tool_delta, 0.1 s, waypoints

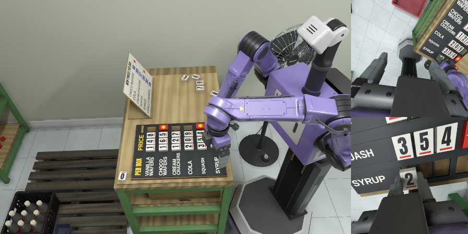R 136 1197 892, 1 100 0, -1 0 100, 33. L 97 858 597, 0 100 0, -35 0 94, 94. Base. Camera 1262, -4 75 66, 100 5 0

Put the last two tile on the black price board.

R500500514500501499490 L500500500 B499500501
